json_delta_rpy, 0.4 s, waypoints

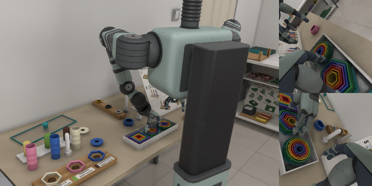R 307 -195 92, 1 1 -100, 70 72 1, 72, tips 13 -3 104, 20 81 105, 5 82 105, -9 33 55. L 271 -37 33, -2 -2 -100, -29 96 -1, 81, tips 12 7 104, 20 -86 105, 5 -86 105, -8 -34 53. Base. Camera -666 639 681, 78 -49 -38, -51 -86 5

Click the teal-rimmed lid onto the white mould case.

{"right": {"position": {"x": -0.1, "y": -0.1, "z": 0.0}, "thumb": {"thumb_x": -0.2, "thumb_y": 0.1, "thumb_z": 0.0}, "index": {"index_x": 0.1, "index_y": 0.1, "index_z": 0.0}, "middle": {"middle_x": -0.1, "middle_y": 0.7, "middle_z": 0.0}, "ring": {"ring_x": 0.0, "ring_y": 0.0, "ring_z": -0.5}}, "left": {"position": {"x": -0.3, "y": 0.3, "z": 22.5}, "rotation": {"roll": -0.2, "pitch": 0.1, "yaw": -0.2}, "thumb": {"thumb_x": 0.0, "thumb_y": 0.2, "thumb_z": 0.2}, "index": {"index_x": 0.0, "index_y": -0.9, "index_z": 0.0}, "middle": {"middle_x": 0.0, "middle_y": 0.5, "middle_z": 0.0}, "ring": {"ring_x": 0.0, "ring_y": 0.5, "ring_z": 2.4}}, "base": {"forward": 0.0, "left": 0.1, "turn_left": 0.0}}
